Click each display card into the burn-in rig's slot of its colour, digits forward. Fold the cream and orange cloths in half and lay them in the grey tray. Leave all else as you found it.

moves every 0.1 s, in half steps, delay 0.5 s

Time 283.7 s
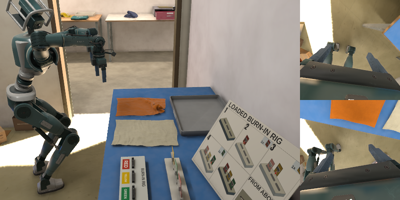C525 R427639621500600500547500412110e363576584 L398647726500600500548500412110e352604784

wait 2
B501497499
B503494498
B505492496
B506490495
B508487494
B509483493
B510481491
B511479490
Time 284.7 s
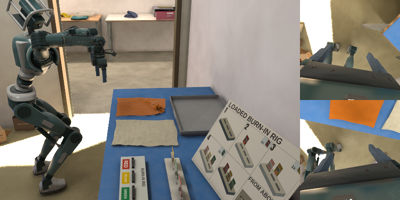C525 R428639620500600500546500411110e364576583 L400647725501600500548500412110e353604783

B513477490
B515474489
B516472488
B516471487
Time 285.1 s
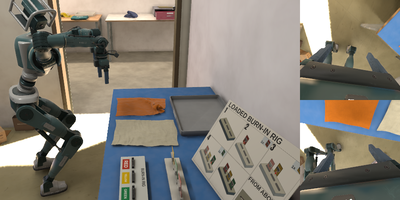C525 R433639614500600500545500411110e367576578 L406647719500600500546500411110e360604779

B517469486
B518467485
B519465484
B520464484
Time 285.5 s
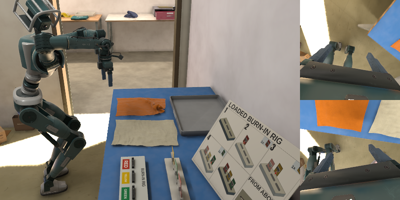C525 R440639603500600500542500409110e373576570 L417647710501600500543500410110e371604771

B521462483
B521461483
B521460482
B522459482
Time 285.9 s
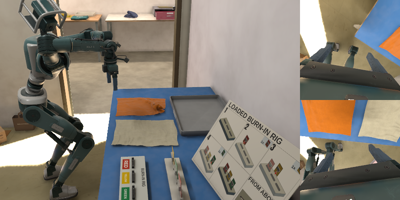C525 R449639589500600500538500408110e380576559 L430647696500600500539500408110e387604760

B523458481
B523458481
B523458481
B523458481
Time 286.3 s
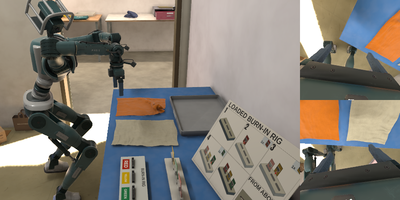C525 R459639572500600500534500406110e389576546 L446647680500600500535500406110e405604745

B523458481
B522459482
B522458482
B522459482
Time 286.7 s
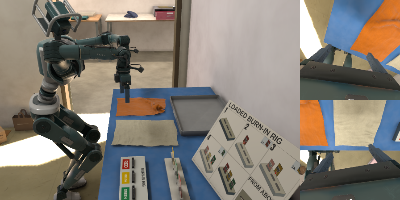C525 R469639553500600500528500404110e397576530 L461647661500600500530500404110e424604729

B522460482
B521462482
B521462483
B520464484
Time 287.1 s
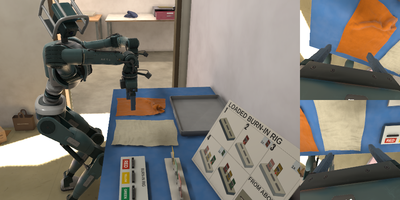C525 R477639533500600500523500403110e405576514 L476647641500600500524500403110e443604711

B519465485
B518466485
B517468486
B517470486
